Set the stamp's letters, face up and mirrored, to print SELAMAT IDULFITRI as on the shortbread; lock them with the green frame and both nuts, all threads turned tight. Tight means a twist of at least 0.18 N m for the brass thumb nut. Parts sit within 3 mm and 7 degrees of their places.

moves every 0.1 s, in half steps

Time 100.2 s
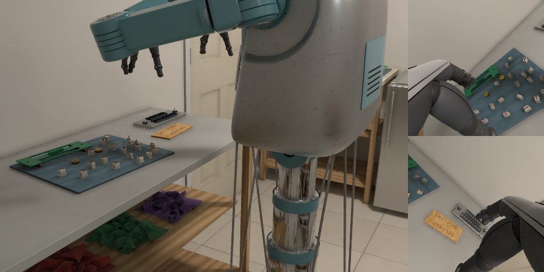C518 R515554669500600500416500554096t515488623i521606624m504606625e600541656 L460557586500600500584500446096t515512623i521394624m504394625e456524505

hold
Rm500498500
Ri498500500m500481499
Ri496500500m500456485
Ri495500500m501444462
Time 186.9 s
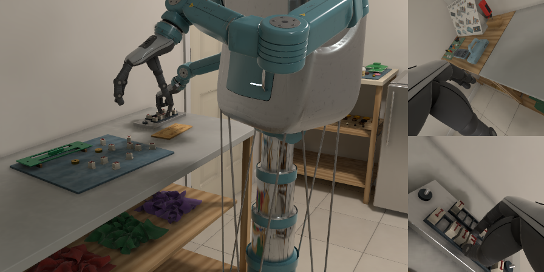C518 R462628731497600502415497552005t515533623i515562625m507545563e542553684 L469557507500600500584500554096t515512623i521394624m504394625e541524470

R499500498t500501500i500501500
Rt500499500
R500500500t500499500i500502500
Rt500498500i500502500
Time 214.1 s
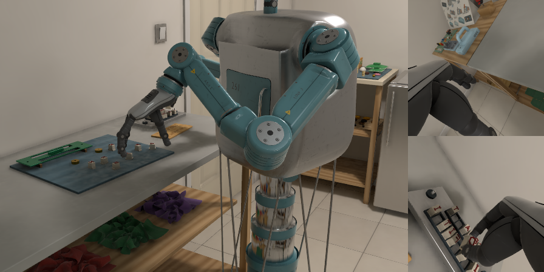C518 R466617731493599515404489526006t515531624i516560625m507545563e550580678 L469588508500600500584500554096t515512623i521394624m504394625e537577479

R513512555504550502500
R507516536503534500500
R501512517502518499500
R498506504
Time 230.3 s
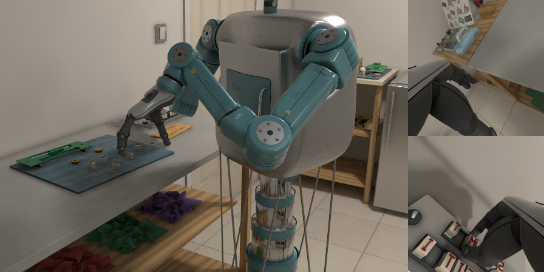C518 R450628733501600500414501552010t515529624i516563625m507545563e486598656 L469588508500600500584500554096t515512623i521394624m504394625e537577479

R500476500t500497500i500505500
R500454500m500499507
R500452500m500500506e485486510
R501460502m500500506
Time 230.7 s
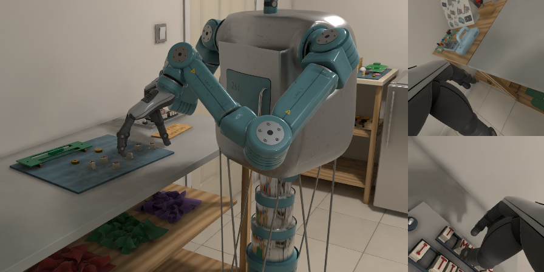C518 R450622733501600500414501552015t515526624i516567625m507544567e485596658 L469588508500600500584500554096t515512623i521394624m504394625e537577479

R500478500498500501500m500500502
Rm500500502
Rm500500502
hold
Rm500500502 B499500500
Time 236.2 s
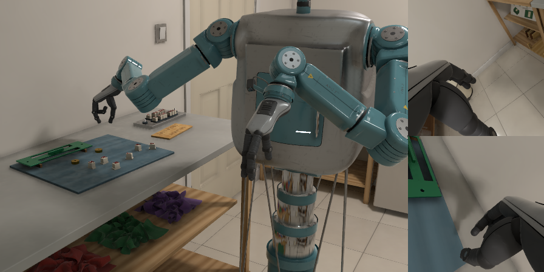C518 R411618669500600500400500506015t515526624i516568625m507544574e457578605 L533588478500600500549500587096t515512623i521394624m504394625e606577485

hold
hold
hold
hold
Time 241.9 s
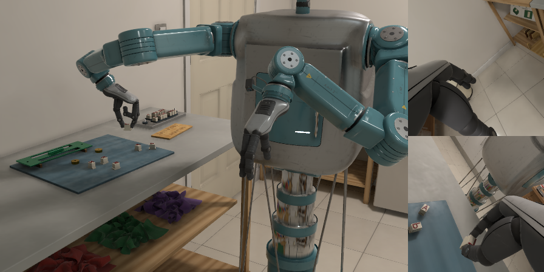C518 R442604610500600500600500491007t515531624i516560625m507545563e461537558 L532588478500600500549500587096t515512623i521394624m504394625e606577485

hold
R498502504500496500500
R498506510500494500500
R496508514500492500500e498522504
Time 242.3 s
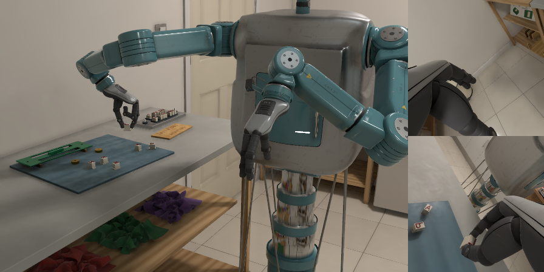C518 R442605611500600500600500493007t515531624i516560625m507545562e460537559 L533588478500600500549500587096t515512623i521394624m504394625e606577485

R496510520500488500500e498530504
R495512525500482500500e498534507
R492514531500478500500e498536507
R491514536500476500500e499542508
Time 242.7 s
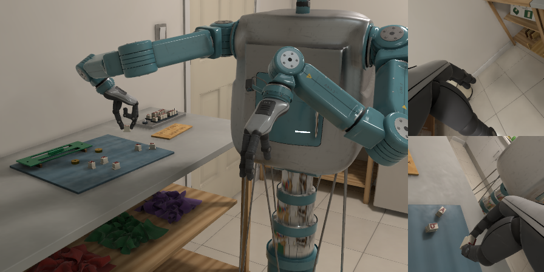C518 R441608616500600500600500505007t515531624i516560625m507545562e460544560 L533588478500600500549500587096t515512623i521394624m504394625e606577485

R492516543500470500500e501548510
R493516548500466500500e505550512
R494516552500462500500e508552512
R497516558501460502500e510554512
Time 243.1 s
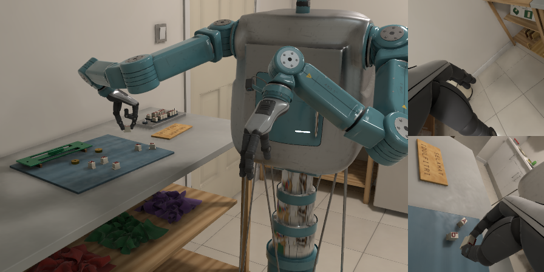C518 R439611628500600500594500534007t515531624i516560625m507545562e461555562 L533588478500600500549500587096t515512623i521394624m504394625e606577485

R499516561501456502500e510554512
R502514564500454500500e511554517
R506514566500452500500e514552517
R510512570501452502500e516550518
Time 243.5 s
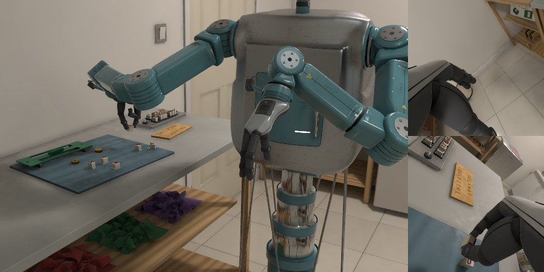C518 R440614640500600500580500560007t515531624i516560625m507545562e463567566 L532588478500600500549500587096t515512623i521394624m504394625e606577485

R513508573500452500500e514548522
R517504575500452500500e509542526
R521502577500452500500e506534529
R524498577500452500500e500528531
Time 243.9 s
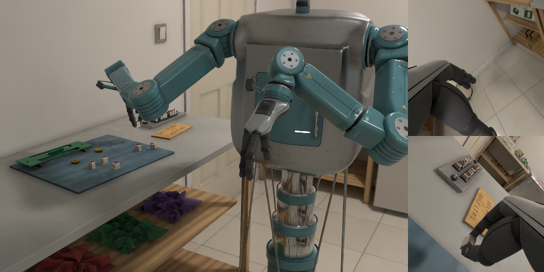C518 R443616657500600499554500584007t515531624i516560625m507545562e465575572 L532588478500600500549500587096t515512623i521394624m504394625e606577485

R524492577501454502500
R522488576501458502500
R524484574500460500500
R527480574502460499500e479502555
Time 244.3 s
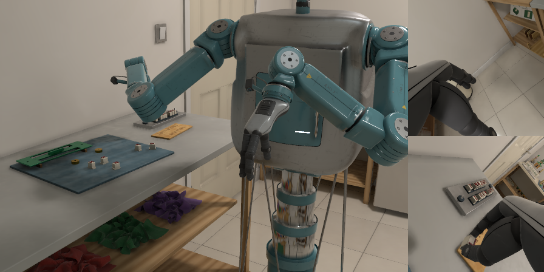C518 R449613675500600499521501598007t515531624i516560625m507545562e463579581 L532588478500600500549500587096t515512623i521394624m504394625e606577485

R527476574502460499500e475494560
R522474576500458500500e473490573
R521470580500456500500e475490587
R520468588500452500500
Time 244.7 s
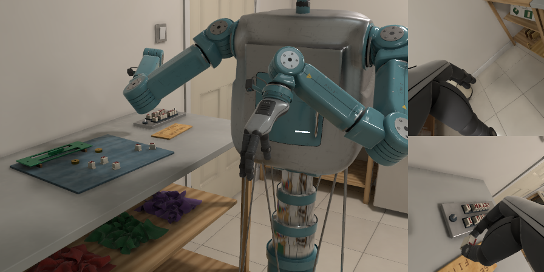C518 R454607692500600500489500599007t515531624i516560625m507545562e457577597 L533588478500600500549500587096t515512623i521394624m504394625e606577485

R513472592500448500500e493494619
R502482585502450499500e510504610
R493496569503458500500e524514590
R489508552501466502500e534524571
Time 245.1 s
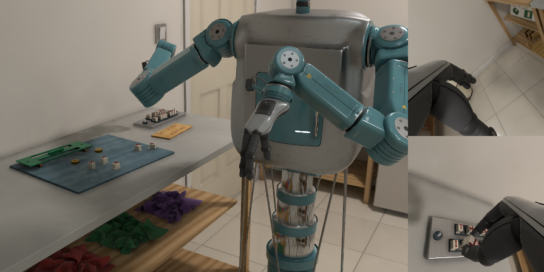C518 R454604709500600500456500590007t515531624i516560625m507545562e458578620 L533588478500600500549500587096t515512623i521394624m504394625e606577485

R488518542500472500500e542532559
R488524539500476500500e548536553
R489526536500476500500e554536551
R492524533501478502500t501510497i501492498e560534549
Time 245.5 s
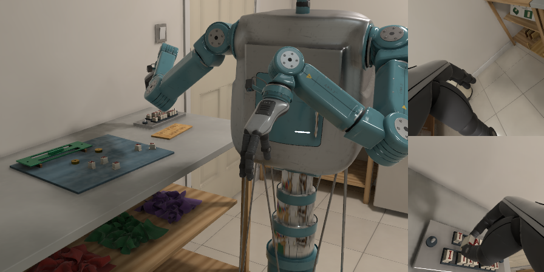C518 R451609717501600500440501580007t515531624i516560625m507545562e468585633 L532588478500600500549500587096t515512623i521394624m504394625e606577485

R496524532501478502500e564530550
R499524533500478500500e567524551
R500522531500478500500e567516551
R502518530501480502500e566508549
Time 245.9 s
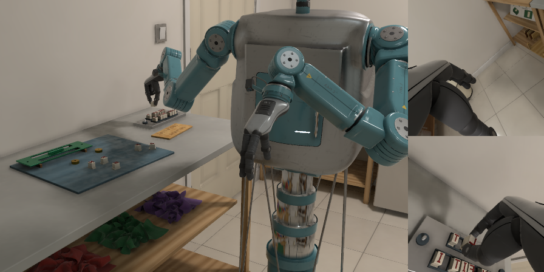C518 R451613724501600500429501570006t516532624i515561626m507545562e483590644 L533588478500600500549500587096t515512623i521394624m504394625e606577485

R505514530501482502500e564504548
R509512526501482502500e564498548
R512508524500484500500e565494545
R515504521500486500500e563490540
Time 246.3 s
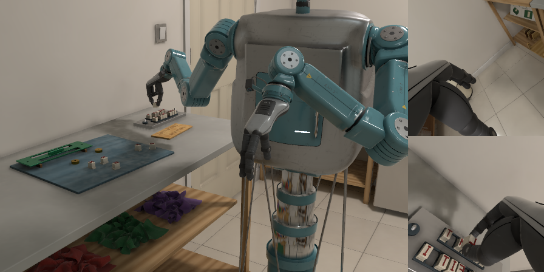C518 R453616730501600500420501559006t516532624i515561626m507545562e497589654 L533588478500600500549500587096t515512623i521394624m504394625e606577485

R521498519500488503500e561488535
R523490515500490503500e559486532
R525484510500494500500e556484529
R525476508500496500500e549482527
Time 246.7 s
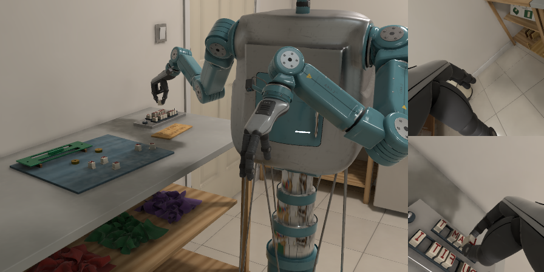C518 R458614733500600500416500555006t516532624i515561626m507545562e509586661 L533588478500600500549500587096t515512623i521394624m504394625e606577485

R522470505e545482522
R520470504500498500500e538482517
R515472503e530484514
R511476501498498501500e523486512
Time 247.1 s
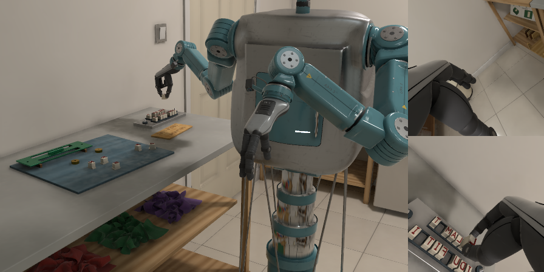C518 R462608734501600500415500553006t516532624i515561626m507545562e518582665 L533588478500600500549500587096t515512623i521394624m504394625e606577485

R508480501e518488508
R508486501e514490507
R504492499
hold
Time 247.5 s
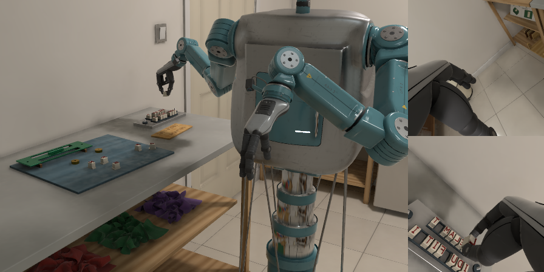C518 R464605734500600500415500553006t516532624i515561626m507545562e521580667 L533588478500600500549500587096t515512623i521394624m504394625e606577485

hold
R504538505498498513500e515514490
R512574508495498525500t501512497i502488496e526524481
R515578508494500526500i502487496e526522481
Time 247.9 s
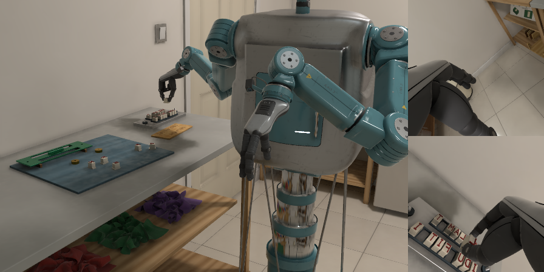C518 R464612734491600498415494552006t516532624i515561626m507545562e523583665 L533588478500600500549500587096t515512623i521394624m504394625e606577485

R511560507496500520500e519512489
R505534503498500510500t501513496e512504495
hold
R500500500
hold
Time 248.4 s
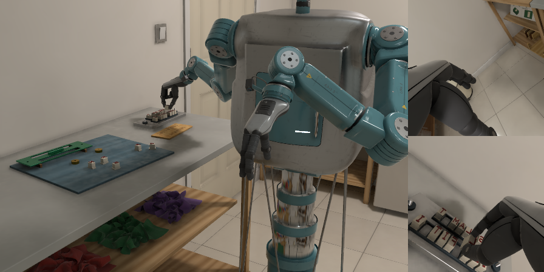C518 R465620735482598495416487552006t515532624i515561625m507545562e526584663 L533588478500600500549500587096t515512623i521394624m504394625e606577485

R500502500500500503500
R500516497505502512500
R502528496510504518500
R500530494507504515500
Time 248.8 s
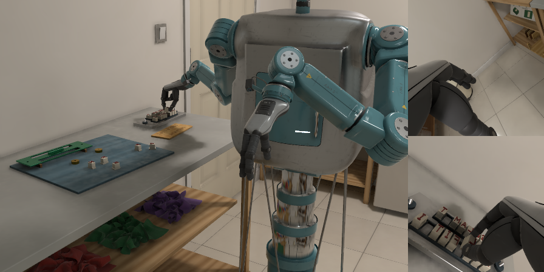C518 R465623735475597499418479553006t515532624i515561625m507545562e527588660 L533588478500600500549500587096t515512623i521394624m504394625e606577485

R497522497
R497516500
R500508500
R508504501
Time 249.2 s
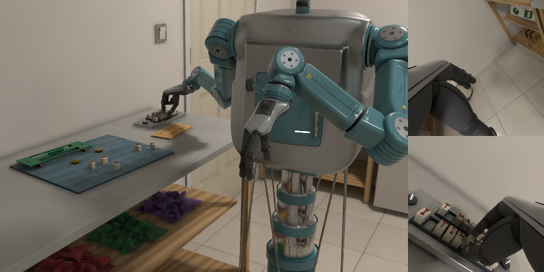C518 R465627735472596500419476553006t515532624i515561625m507545562e526590658 L532588478500600500549500587096t515512623i521394624m504394625e606577485

R516502500502500499500
R507502499502500490500
R497506497504500480500
R492506497506500476500
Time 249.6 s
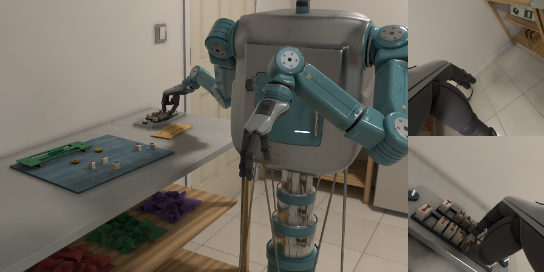C518 R466627735476597502418479553005t516533624i515562626m507545562e527589659 L532588478500600500549500587096t515512623i521394624m504394625e606577485

R489508496506500474500
R492506497504500483500
hold
hold
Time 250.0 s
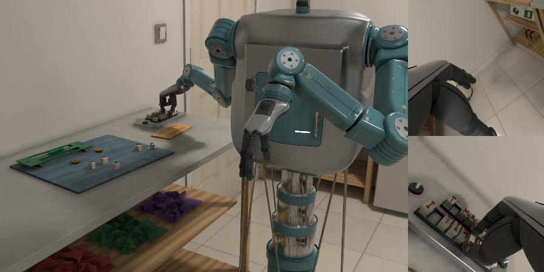C518 R465628734490599506415489552006t515533624i515561626m507545562e526589659 L533588478500600500549500587096t515512623i521394624m504394625e606577485

Rt501509498i502489497
R500500500t500503499i500496499
Rt500499500i500501500
Rt500499500
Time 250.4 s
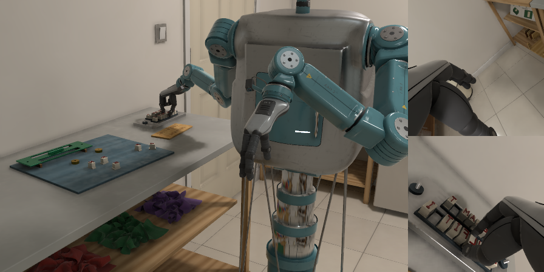C518 R465628734490599506415489552007t515531624i515562626m507545562e526589659 L532588478500600500549500587096t515512623i521394624m504394625e606577485

Rt500499500i500502500
R500496500t500498500i500502500
R498476501t500495500i499506500m500500502
R498454501i500505500
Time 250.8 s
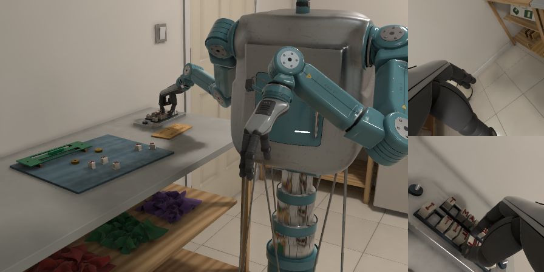C518 R465626734490599506416488552011t515529624i515565626m507545563e526588660 L532588478500600500549500587096t515512623i521394624m504394625e606577485

R500450500i500503499m500499507
R500460500499500498500m499500506
R500478500m499500506
hold
